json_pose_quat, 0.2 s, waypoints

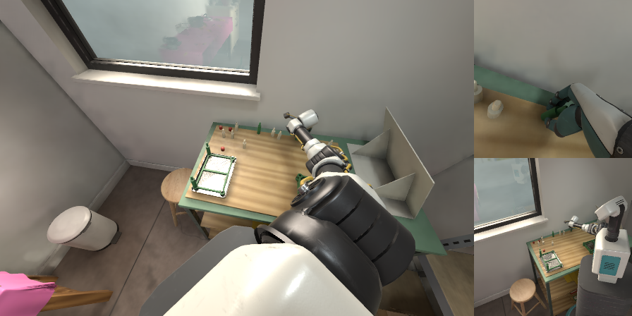R 340 -772 50, 0 0 -100, 36 -93 0, 12, tips 16 32 124, 24 60 125, 6 59 125, -9 40 63, -21 39 56. Base. Head -40 52. Camera 53 -56 705, 47 -40 -79, -64 -77 0
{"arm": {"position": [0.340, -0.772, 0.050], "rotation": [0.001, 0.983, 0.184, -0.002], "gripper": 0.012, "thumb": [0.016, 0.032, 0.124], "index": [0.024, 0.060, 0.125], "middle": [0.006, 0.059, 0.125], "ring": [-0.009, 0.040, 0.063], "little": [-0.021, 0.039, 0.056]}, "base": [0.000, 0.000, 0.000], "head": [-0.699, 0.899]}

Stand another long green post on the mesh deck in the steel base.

{"arm": {"position": [0.359, -0.714, 0.073], "rotation": [-0.001, 0.983, 0.184, 0.002], "gripper": 0.001, "thumb": [0.016, 0.045, 0.120], "index": [0.023, 0.053, 0.123], "middle": [0.005, 0.052, 0.122], "ring": [-0.009, 0.040, 0.059], "little": [-0.021, 0.039, 0.053]}, "base": [0.001, 0.001, 0.001], "head": [-0.687, 0.897]}
